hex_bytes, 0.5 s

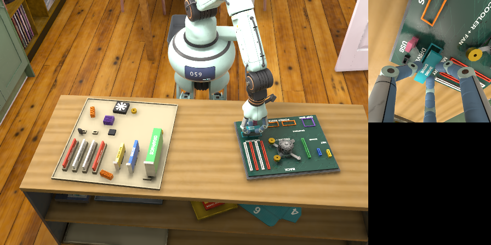R 223 1112 973, -1 100 0, 8 0 -100, 26, tips 0 -23 147, 17 11 146, -17 11 146. Base. Camera 1176, -3 74 67, 100 4 0

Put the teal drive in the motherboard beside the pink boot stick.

81F80287881D7F57E2EAD800800800800800800800800800800800800
